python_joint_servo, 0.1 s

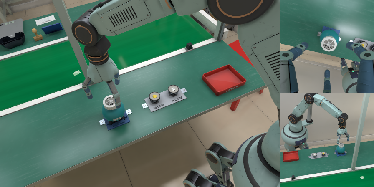R joints -25 24 83 0 64 154, 472 237 174, -4 7 -100, -63 -77 -3, 112, tips 0 -64 147, 56 32 147, -56 32 146. Torso joints 161. Base. Camera 57 443 709, 48 -41 -78, -72 -69 -8
arm.servo_j([-0.432, 0.410, 1.454, -0.005, 1.109, 2.686])
arm.gripper.move(0.112)
arm.move_thumb(0.000, -0.064, 0.147)
arm.move_index(0.056, 0.032, 0.147)
arm.move_middle(-0.056, 0.032, 0.146)
torso.move(0.161)
base.move(0.000, 0.000, 0.000)

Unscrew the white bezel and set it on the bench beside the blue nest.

arm.servo_j([-0.450, 0.444, 1.461, -0.079, 1.057, 2.879])
arm.move_thumb(0.000, -0.063, 0.147)
arm.move_index(0.056, 0.032, 0.146)
